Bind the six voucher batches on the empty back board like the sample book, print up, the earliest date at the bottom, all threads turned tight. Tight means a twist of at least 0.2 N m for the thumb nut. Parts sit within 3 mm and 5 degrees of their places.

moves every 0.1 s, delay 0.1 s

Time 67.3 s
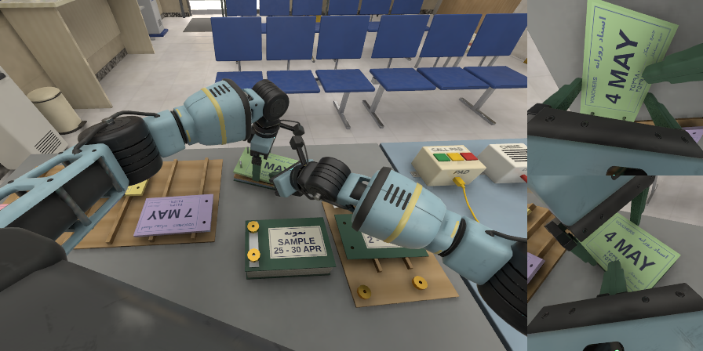C548 R502612354451562562579500562000e587574269 L498614367493600503472501404110e439559320 E518548

R513490490 L477469494499484500500
R518471486 L465482488499476500500e463493501
R525460480 L454494485499471500500
R528458477e535477486 L448499484498467500500
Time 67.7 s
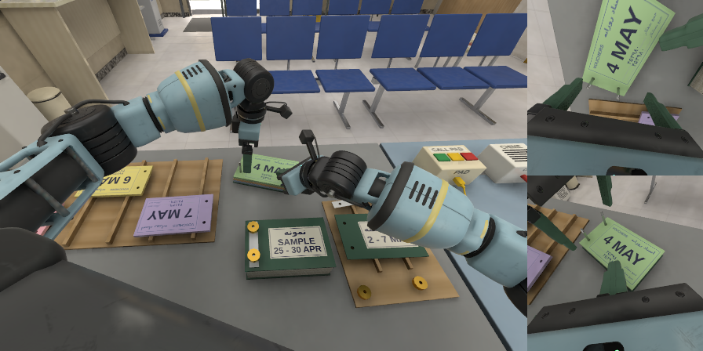C548 R510603348453564561579500561000e596569265 L484604363493600501504501400110e424555320 E518548

R524466480e529479487 L447502483498465500500
R517477486e520485491 L447502482499466501500
R508489492 L446503482499466501500
L446501483499466500500
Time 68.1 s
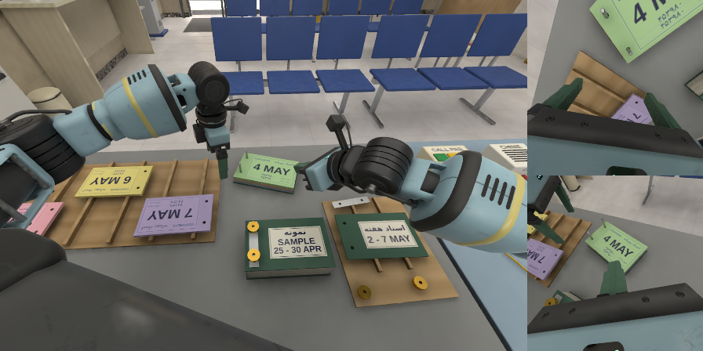C548 R518593341453564560579500562000e605562261 L461604355494600496552500415110e402557314 E518548

R500498500 L447500483499466500500
L447501483499466500500
L448501483499466500500
L448500483499466499500
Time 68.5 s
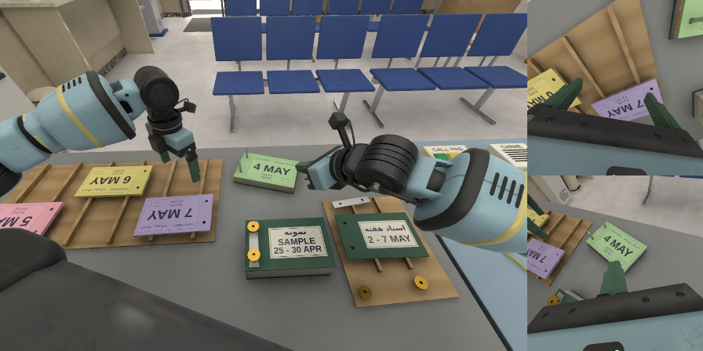C548 R518592341453564560579500562000e606562261 L438604348497600493588499452110e382556302 E518548

R500501500 L448500483500467500500e461485465
L447500483500466500500
L448500483499466500500
L448500484499466499500
